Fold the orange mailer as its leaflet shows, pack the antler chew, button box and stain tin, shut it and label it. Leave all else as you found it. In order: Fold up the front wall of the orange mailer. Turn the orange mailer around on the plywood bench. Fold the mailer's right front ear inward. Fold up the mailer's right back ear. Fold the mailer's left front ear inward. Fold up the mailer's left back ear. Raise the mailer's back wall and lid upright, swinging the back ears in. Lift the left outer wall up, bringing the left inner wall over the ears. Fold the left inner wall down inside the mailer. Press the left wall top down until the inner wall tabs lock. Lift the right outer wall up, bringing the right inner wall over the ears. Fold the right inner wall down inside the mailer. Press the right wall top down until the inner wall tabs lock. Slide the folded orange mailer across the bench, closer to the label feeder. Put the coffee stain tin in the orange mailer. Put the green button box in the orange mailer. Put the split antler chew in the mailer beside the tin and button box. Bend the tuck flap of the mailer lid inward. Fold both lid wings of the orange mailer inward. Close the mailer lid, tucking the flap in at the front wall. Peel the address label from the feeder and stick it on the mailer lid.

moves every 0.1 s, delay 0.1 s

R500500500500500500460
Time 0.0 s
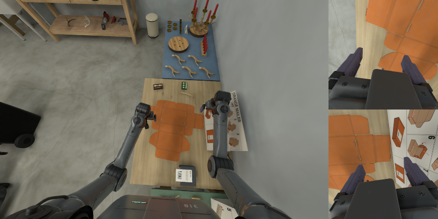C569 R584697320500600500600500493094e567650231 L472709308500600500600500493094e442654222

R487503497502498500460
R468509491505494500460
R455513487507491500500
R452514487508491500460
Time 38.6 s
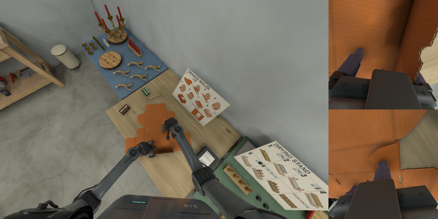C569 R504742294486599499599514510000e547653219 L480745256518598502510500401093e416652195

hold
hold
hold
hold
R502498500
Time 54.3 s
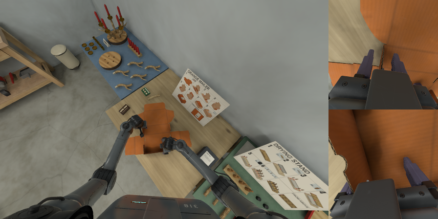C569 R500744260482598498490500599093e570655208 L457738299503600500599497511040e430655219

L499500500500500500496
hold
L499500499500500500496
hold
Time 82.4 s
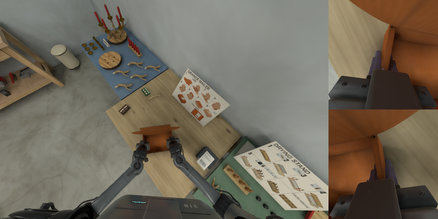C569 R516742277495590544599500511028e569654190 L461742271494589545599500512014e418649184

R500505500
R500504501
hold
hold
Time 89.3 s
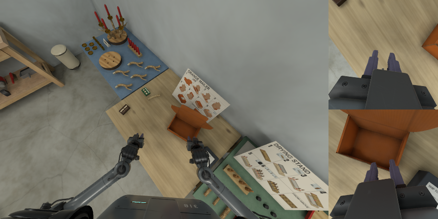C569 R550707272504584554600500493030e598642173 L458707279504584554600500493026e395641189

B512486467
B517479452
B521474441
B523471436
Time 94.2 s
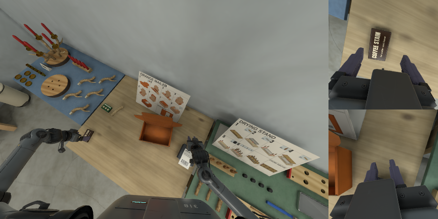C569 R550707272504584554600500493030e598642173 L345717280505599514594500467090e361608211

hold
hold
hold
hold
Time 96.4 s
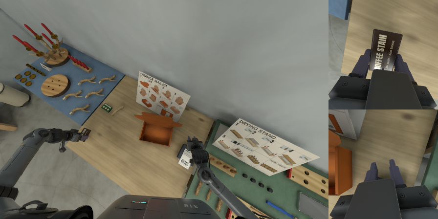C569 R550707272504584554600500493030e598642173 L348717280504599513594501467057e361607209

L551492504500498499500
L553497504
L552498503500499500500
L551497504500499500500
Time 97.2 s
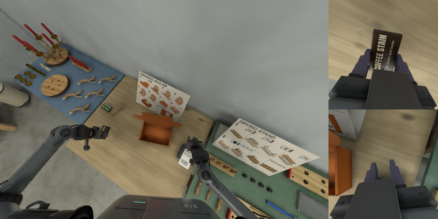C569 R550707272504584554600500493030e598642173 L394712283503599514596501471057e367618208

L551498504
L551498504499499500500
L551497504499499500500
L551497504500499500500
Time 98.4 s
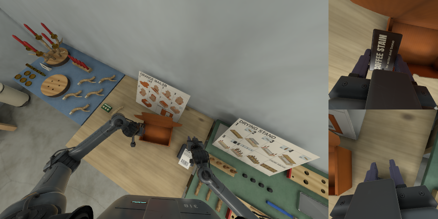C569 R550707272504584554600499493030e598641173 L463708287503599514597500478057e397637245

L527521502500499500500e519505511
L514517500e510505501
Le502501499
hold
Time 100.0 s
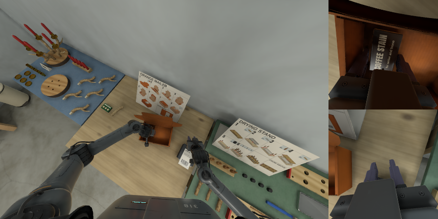C569 R550707272504584554600500493030e598642173 L473732288503599513598500480065e404640245

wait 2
L500478497e494497501
L499455493e492496500
L497447494e495497501
L494451495500499500525e495492509
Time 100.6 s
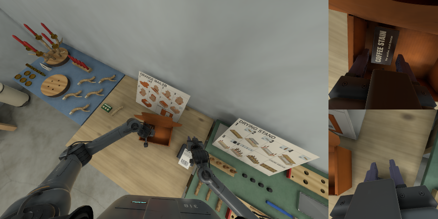C569 R550707272504584554600500493030e598642173 L473719286503599514598500480065e401639245

L479463501500495500500e482480517
L462476506499490501500e468469517
L451490509498486501500e463465510
L449500511498485500500e464471497
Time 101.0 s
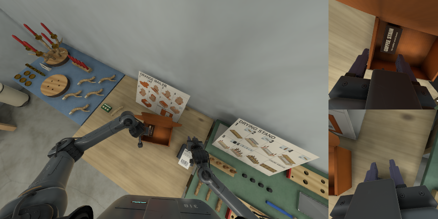C569 R550707272504584554600500493030e598641173 L461705287501599514599500490079e390627251

L449504512499486500500e468479487
L449504512499486500500e472482485
L449504514499485500500
L450504516500485500500
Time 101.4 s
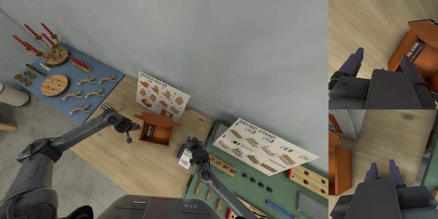C569 R550707272504584554600500493030e598642173 L438707292499599512599500513090e377618246

L451505518500485500500
L452505521500485500500
L455506525500484500500
L457507529500483501500
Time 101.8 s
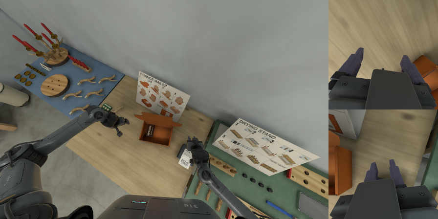C569 R550707272504584554600500493030e598642173 L417709301496599511594500535090e372613243

L460507532500483501500
L462507535501483500500
L464507537501484501500
L464507537501484501500
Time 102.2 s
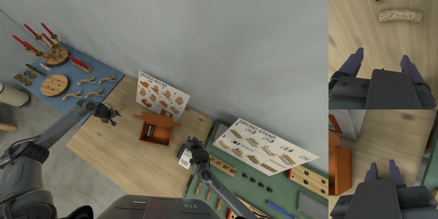C569 R550707272504584554600500493030e598642173 L399712316493599509581500559090e377615249

L465507538501483501500
L466507537501483501500
L472506531501487501500
L477505525501490501500
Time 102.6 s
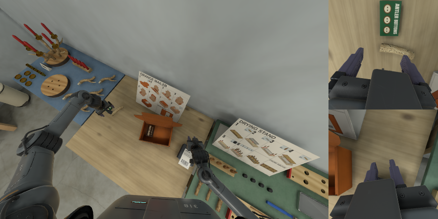C569 R550707272504584554600500493030e598642173 L384716333490599508564500577090e387616261

L479504522501491501500
L484503516500492501500
L493501508
L498501501
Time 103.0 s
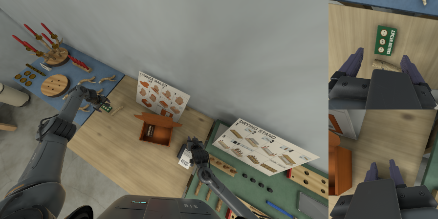C569 R550707272504584554600500493030e598642173 L377717341489599507554500584090e398613272

hold
hold
L499506501501500500497
L498512503e520501511
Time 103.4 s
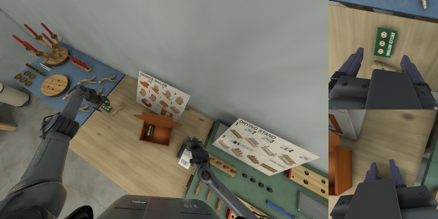C569 R550707272504584554600500493030e598642173 L376717341488599507554500584090e399613272

L500515503e526500514
L502517502e517503507
L500517500500500501497
L499516500500501501500
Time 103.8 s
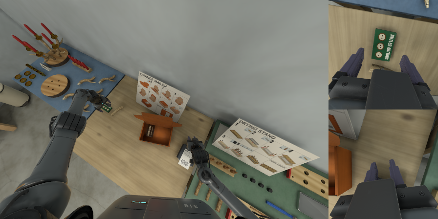C569 R550707272504584554600500493030e598642173 L376724342489599508554500584084e407615275

L499515502501501500497
L499514504502500501500
L499514499500500501500e512518491
L500509495499500500500e509513494
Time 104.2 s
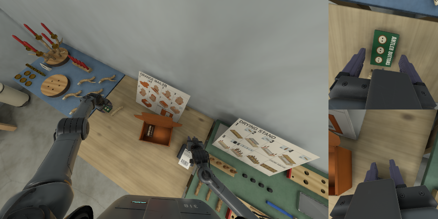C569 R550707272504584554600500493030e598642173 L376730343488599509554499584081e409622271

L500504495e504505497
Le501501500
L499499502500500500497
hold
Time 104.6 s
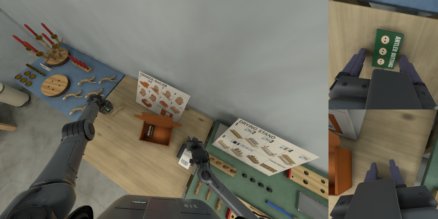C569 R550707272504584554600500493030e598642173 L376733341488599507554500584081e410623271

hold
hold
hold
L500500501500500500497
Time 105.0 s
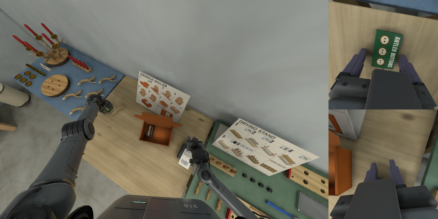C569 R550707272504584554600500493030e598642173 L376733341488599507554500584078e410623271

hold
L500500500500500500497
hold
L500500500500500500497
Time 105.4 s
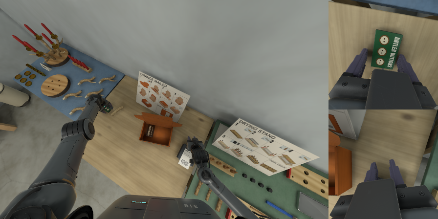C569 R550707272504584554600500493030e598642173 L376733341488599508554500584072e410623271

hold
L500500500500500500497
hold
L500500500500500500497
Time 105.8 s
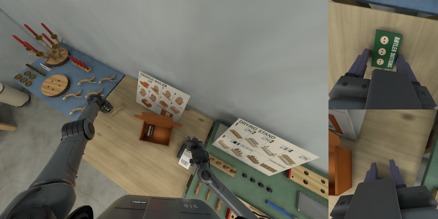C569 R550707272504584554600500493030e598642173 L376733341488599508554500584066e410623271

hold
L500500500500500500497
hold
L500500500500500500497
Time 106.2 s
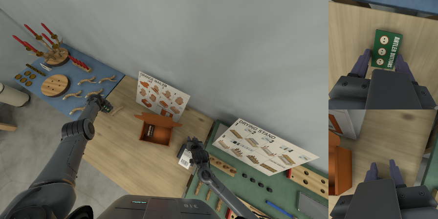C569 R550707272504584554600500493030e598642173 L376733341488599508554500584060e410623271

hold
L500500500500500500497
hold
L500500500500500500497
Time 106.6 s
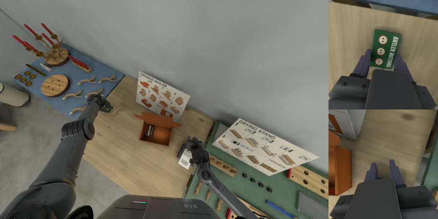C569 R550707272504584554600500493030e598642173 L376733341488599508554500584054e410623271

hold
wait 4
L499499501e499505496
L499490503e492517481
L500479501500502500500e486524471
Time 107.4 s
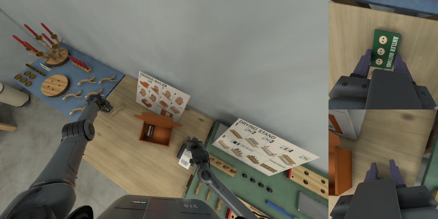C569 R550707272504584554600500493030e598642173 L375730342488599508554500584054e409626267

L502475498499503500500
L503474497499503499500
L511471491500507499500
L518470481500510499500
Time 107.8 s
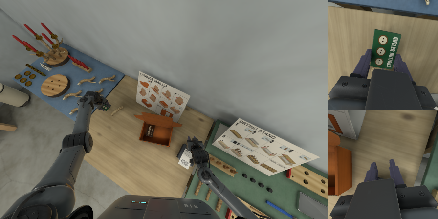C569 R550707273504584554600500493030e598642173 L378718340489599508560500580054e406635254

L527480470499513499500
L533489465499515499500
L537495462499516500500
L537496461499516500500
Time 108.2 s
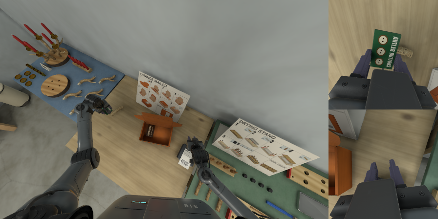C569 R550707272504584554600500493030e598642173 L391712325491599510576500565054e413647237

L537496461499516499500
L539497463499516499500
L541498466499516499500
L544497469499516499500
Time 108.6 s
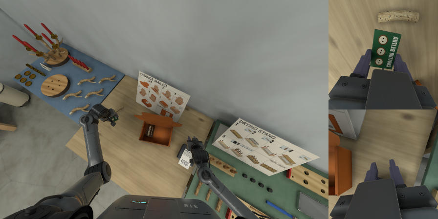C569 R550707272504584554600500493030e598642173 L408710309494599511589500545054e427654222

L546498472499515499500
L548499475500513499500
L549499479500512500500e517501479
L550499482500511500500
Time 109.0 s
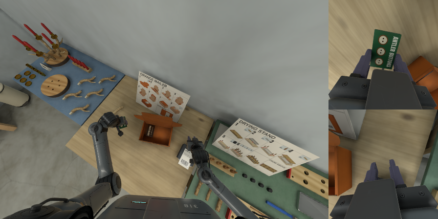C569 R550707272504584554600500493030e598642173 L428709297497599511597500526054e437656211

L551499486500510499500
L553500488500510499500
L553500490500510500500
L552499492500509500500
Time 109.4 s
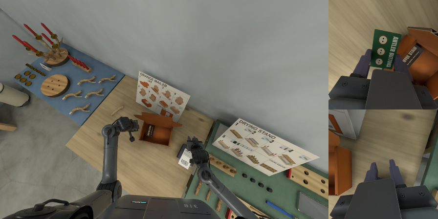C569 R550707272504584554600500493030e598642173 L451708291498599512599500511054e437655205

L552500492500509499500
L552500491500510499500
L552500490501510500500
L552499491501509500500e500500517
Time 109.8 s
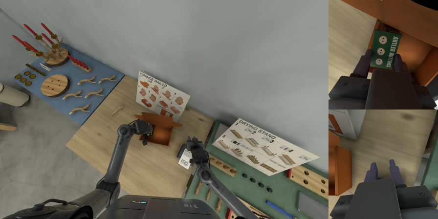C569 R550707272504584554600500493030e598642173 L474708287500599513600500496054e434656208

L552500491500510499500e507500520
L553500492500510499500
L544510493500508499500
L533522494500506499500
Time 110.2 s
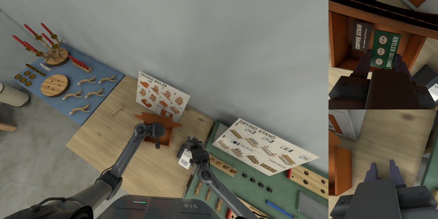C569 R550707272504584554600499493030e598642173 L497710283502599513598500482054e436655218

L516520497500503500500
hold
L501501499
hold
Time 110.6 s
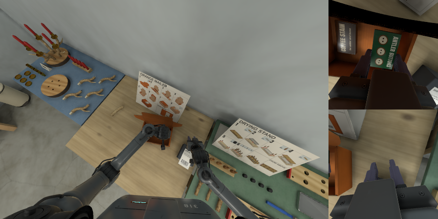C569 R550707272504584554600500493030e598642173 L501715282502599513598500480054e433654225

L500501501
L501513500
L502528499
L500533500
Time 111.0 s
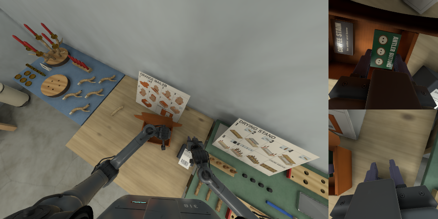C569 R550707272504584554600500493030e598642173 L502721282503599513598500480054e429653230

L499531500
L500523499
L500514500500500500508
L500507500
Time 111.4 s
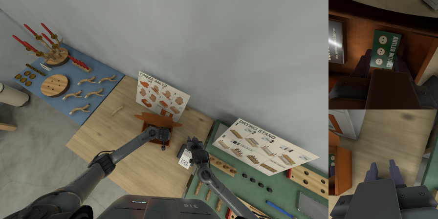C569 R550707272504584554600500493030e598642173 L501732282502599513598500480054e427651235

hold
hold
hold
hold
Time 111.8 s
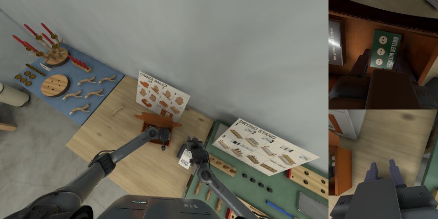C569 R550707272504584554600500493030e598642173 L501732282502599513598500480062e427651235

hold
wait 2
L500477497e499502492
L500454494
L498447493
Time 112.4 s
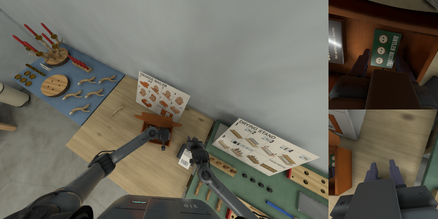C569 R550707272504584554600500493030e598642173 L501725281503599513598500479062e428652230

L494450494500501500508
L477462500500502500500
L459478505499504501500
L449491508499505502500
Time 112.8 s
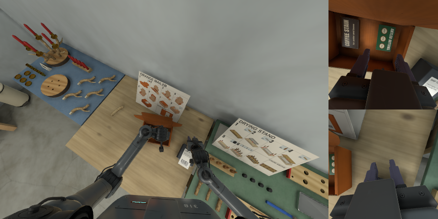C569 R550707272504584554600499493030e598642173 L495706280504599513597499477062e440656210

L447499510499505503500e508500479
L447502512498505502500e505499484
L447503512498505502500e508499490
L446503511499505502500e511499498
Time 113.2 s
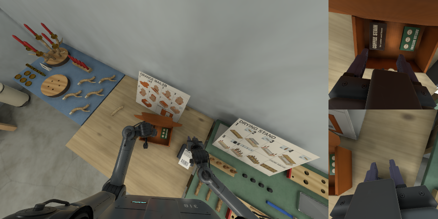C569 R550707272504584554600500493030e598642173 L472706285503599510595500469070e444655202

L447502511499505501500e510499502
L448502511499505501500e509499507
L447503511499505502500e508500514
L447502511498505502500e504500516
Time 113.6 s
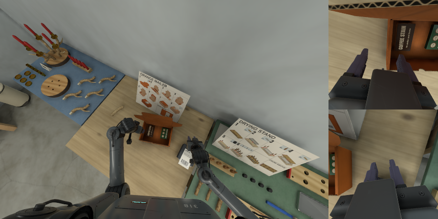C569 R550707272504584554600500493030e598642173 L448707290502600508592501462070e450655206

L448501512498505501500
L448502512499505501500
L448503513499505501500
L449503516499505501500
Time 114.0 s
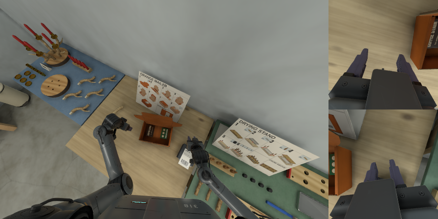C569 R550707272504584554600500493030e598642173 L425708295502600506589501455070e448655216

L451505521499506501500
L456507528498506502500
L461509534498506502500
L467511540499506501500
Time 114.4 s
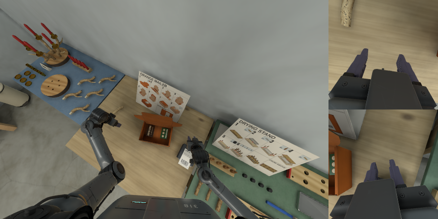C569 R550707272504584554600500493030e598641173 L405711306501600503585501447070e430653230

L473512542499506500500
L476513544499506500500
L478513542499505501500
L485508525499503501500
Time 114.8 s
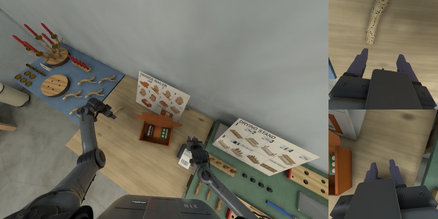C569 R550707272504584554600500493030e598642173 L393717325500600500579500439070e410642247

L496502508
hold
L502501499501500500500
hold
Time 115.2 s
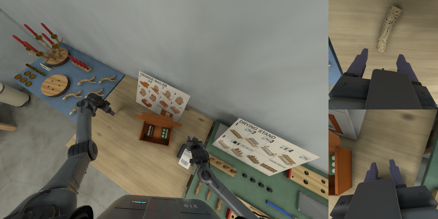C569 R550707272504584554600500493030e598642173 L390718329500600499578500438070e409640249

L500503501500501500480
L501518501500504500500
L500533501500507500500
L498535500
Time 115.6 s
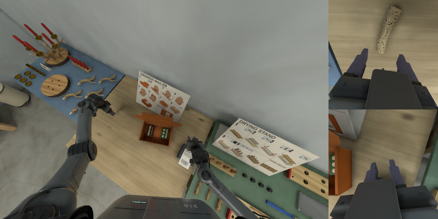C569 R550707272504584554600500493030e598642173 L391723329500600500575500434066e407638251

L498528500
L499516500
L500505500
hold
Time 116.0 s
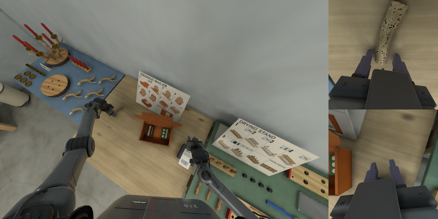C569 R550707272504584554600500493030e598642173 L390734329500600500574500432050e407636255

L500500500500500500460
L500500500500500500460
L500500500500500500460
hold
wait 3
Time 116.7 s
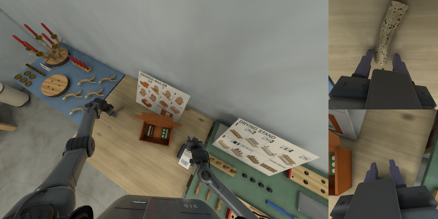C569 R550707272504584554600500493030e598642173 L390734329500600500574500432048e407636255

L500499500500500500460
hold
L500500500
hold
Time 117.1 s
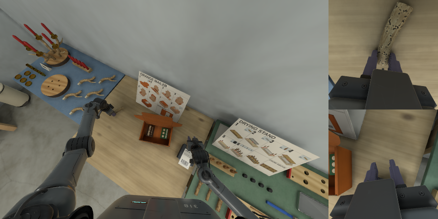C569 R550707272504584554600500493030e598642173 L390733329500600500574500432029e407636255

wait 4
L501478501501499500500
L503456499501497500500
L506454488500495500500
L512462476499493499500
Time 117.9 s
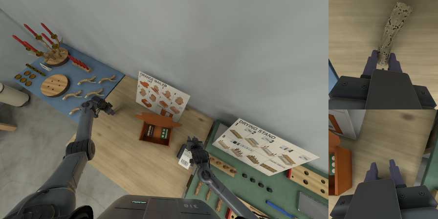C569 R550707272504584554600500493030e598642173 L391721329499600501576501435029e408641247

L519474464499491499500
L523486457499490500500
L527493456499490500500
L530494458499491500500e555516467
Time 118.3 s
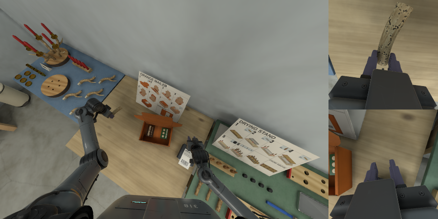C569 R550707272504584554600500493030e598642173 L399711313500600501584500445029e427651235

L535495462499491500500e551512464
L541496466499492500500e543507465
L544497473500493500500e533503468
L546498479500493500500e525501471
